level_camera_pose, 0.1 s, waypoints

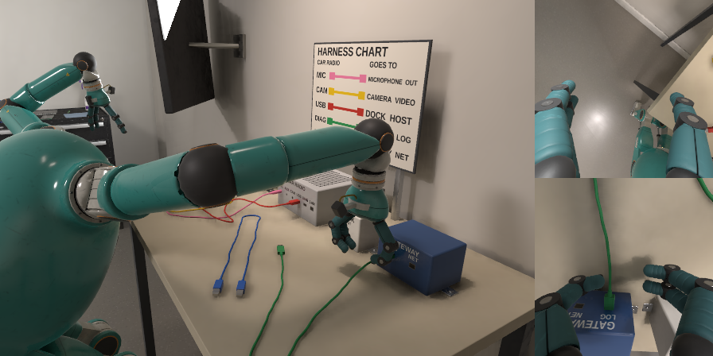R 183 382 666, -1 100 -1, -62 0 79, 47, tips 0 -33 130, 12 32 131, -12 32 131. L -578 267 1388, 12 97 23, 89 0 -46, 126, tips 0 75 145, 12 -74 147, -12 -74 147. Base. Camera 432, 0 31 95, 100 0 0
R546595416499600499438500579047t500500500i500500500m500500500 L356567597512597523589500454126t500500500i500500500m500500500 B500500500

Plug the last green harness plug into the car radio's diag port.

R536590421499600500439500579048t500500501 L355567597
